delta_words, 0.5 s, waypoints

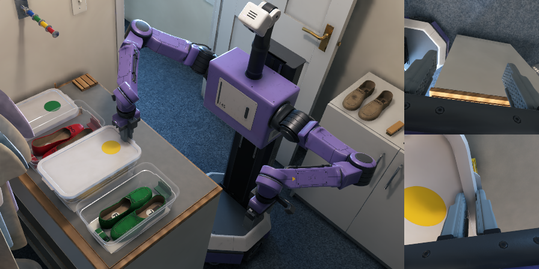R -155 1248 1157, -1 100 -1, 71 1 71, 16. L 319 1224 809, 0 100 0, -71 0 -70, 94. Base. Camera 2204, 8 72 69, 99 -11 0

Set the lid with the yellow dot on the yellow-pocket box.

R down 8 away 1 tipaway 1 tipright 1 close 16 L right 0 B500500500
